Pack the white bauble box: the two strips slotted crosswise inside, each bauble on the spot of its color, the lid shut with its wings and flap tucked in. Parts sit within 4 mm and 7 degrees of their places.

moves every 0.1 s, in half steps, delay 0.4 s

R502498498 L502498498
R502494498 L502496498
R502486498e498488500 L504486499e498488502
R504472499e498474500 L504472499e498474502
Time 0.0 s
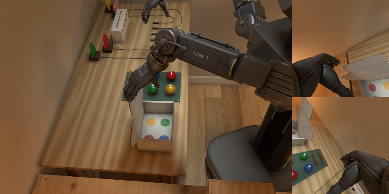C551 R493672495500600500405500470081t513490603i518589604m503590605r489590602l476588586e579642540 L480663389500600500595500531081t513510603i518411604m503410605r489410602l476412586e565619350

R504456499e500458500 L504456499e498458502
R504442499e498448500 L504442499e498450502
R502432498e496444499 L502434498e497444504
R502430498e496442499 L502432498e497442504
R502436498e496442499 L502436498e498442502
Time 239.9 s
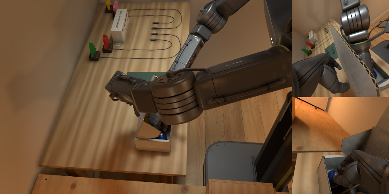C551 R492727388511597478421495440010t513523605i513555605m505537562r492534556l482533550e546657468 L473698395509596474495474404026t512487604i512434605m505463562r492466556l482467550e506608338

R502508500498500500500
R502510500
R502510502
R502510502
R502506500500498502500
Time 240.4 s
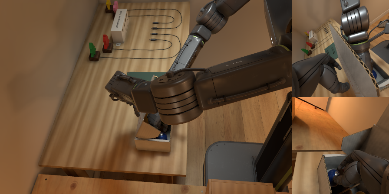C551 R492727388511597478421495439010t513523605i513555605m505537562r492534556l482533550e546657467 L473698395509596474495474404026t512487604i512434605m505463562r492466556l482467550e506608338

hold
hold
R502498500
hold
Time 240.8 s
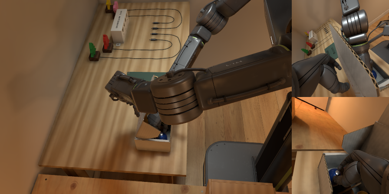C551 R491729388511597477421495440010t513523605i513555605m505537562r492534556l482533550e546657467 L473698395509596474495474404026t512487604i512434605m505463562r492466556l482467550e506608338

hold
Rt500506500i501495500
hold
Rt500506500i501495500
Rt500506500i500495500
Rt500502499i500498499
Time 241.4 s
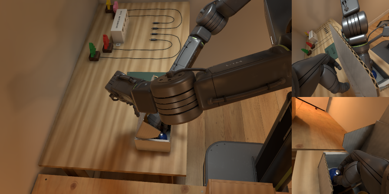C551 R491729388510597477421494439009t513524605i513554605m505537562r492534556l482533550e546657466 L473698395509596474495474404026t512487604i512434605m505463562r492466556l482467550e506608338

Rt500506498i500494498m500500499r500500498l500500499
Ri501493497m500500497l500500498
Rt500507498i501493498r500500497
Rm500500497l500500498
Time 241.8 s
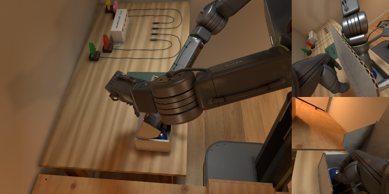C551 R491729388510597477421494439002t513529605i513551606m505537562r492534556l482533550e546657466 L473698395509596474495474404026t512487604i512434605m505463562r492466556l482467550e506608338

Rm500500497r500500498l500500498
Rt501507498r500500498
Rm500500497r500500498l501500498
hold
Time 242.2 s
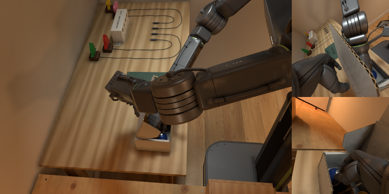C551 R491729388510597477421494439002t512529605i513550605m505537560r492534553l482533548e546657466 L473698395509596474495474404026t512487604i512434605m505463562r492466556l482467550e506608338

hold
R504496503r499501499l500501499
R504494503498500498500e489490505
R503494504499500494500
R503496506497500494500
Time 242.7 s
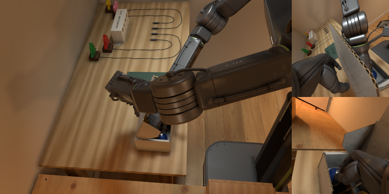C551 R491729388510597477421494439002t513529605i513550605m506537556r492534551l483533546e546657466 L473698395509596474495474404026t512487604i512434605m505463562r492466556l482467550e506608338

R505500507497500492500
hold
R503500504
hold
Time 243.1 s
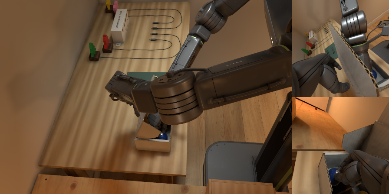C551 R492729389513596476421496439002t513529605i513550605m506537556r491534550l482534545e545656467 L473698395509596474495474404026t512487604i512434605m505463562r492466556l482467550e506608338

hold
hold
hold
R504500503
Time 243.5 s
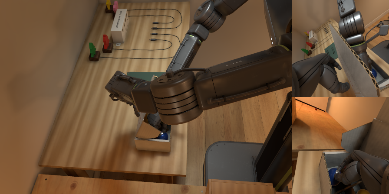C551 R492729389515596475421497439002t513529605i513550605m506537556r491534550l482534545e544655468 L473698395509596474495474404026t512487604i512434605m505463562r492466556l482467550e506608338

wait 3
Rt500505499i501495499
Rt500502500i500498500
Rt500499500i500501500
Rt500499500
Rt500498500i500502500
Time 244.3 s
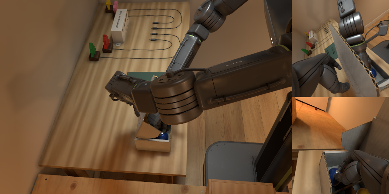C551 R492729390515596476421497439002t513529605i513550605m506537556r491534550l482534545e544655468 L473698395509596474495474404026t512487604i512434605m505463562r492466556l482467550e506608338

Rt500497500i499503500
Rt500495500i499505500m500500501r500500501l500500501
Rm500500502r500499502l500499502
Rm500501503r500499503
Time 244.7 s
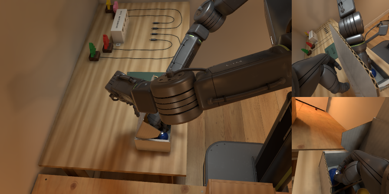C551 R492729390515596476421497439004t512527605i513551606m506537556r491534550l482534545e544655468 L473698395509596474495474404026t512487604i512434605m505463562r492466556l482467550e506608338

Rm500501503l500499503
Rm500501503r500500502l501499502
Rr500500502l500500501
Rl501500501
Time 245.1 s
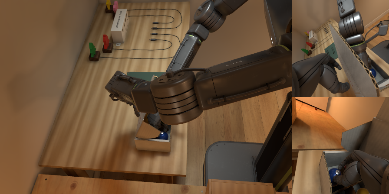C551 R492729390515596476421497439012t512523605i512556606m506537558r491533552l482533547e544655468 L473698395509596474495474404026t512487604i512434605m505463562r492466556l482467550e506608338

Rm500499501r500500502l500500501
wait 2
R502492500m499500501
R502488500
R502482500m500500501
R504480501502500502500
R503482504507500507500
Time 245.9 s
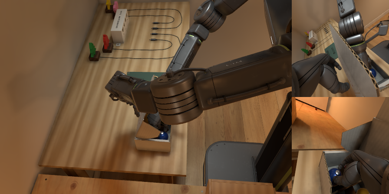C551 R492729390515596476421497439012t512522605i512556606m506537561r491533556l482533550e544655468 L473698395509596474495474404026t512487604i512434605m505463562r492466556l482467550e506608338

R503484508513498512500
R500486514519496521500
R498488518527496528500
R495490520532496531500
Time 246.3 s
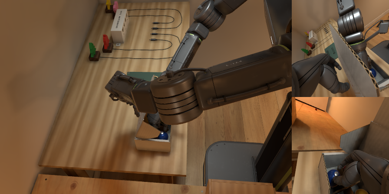C551 R492727390514596477421497439012t512522605i512556606m506537562r491533556l482533550e545655470 L473698395509596474495474404026t512487604i512434605m505463562r492466556l482467550e506608338

R495490520534496533500
R493492519536496533500
R493494519536498533500
R493496519536498533500
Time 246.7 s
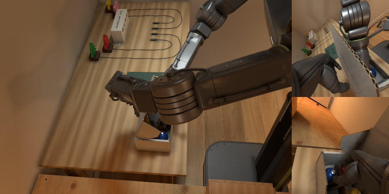C551 R491725393502599489423495437012t512522605i512556606m506537562r491533556l482533550e547657471 L473698395509596474495474404026t512487604i512434605m505463562r492466556l482467550e506608338

R494496517536498533500
R496498518536498533500
R496498518538498533500
R494500517538498533500e503506478
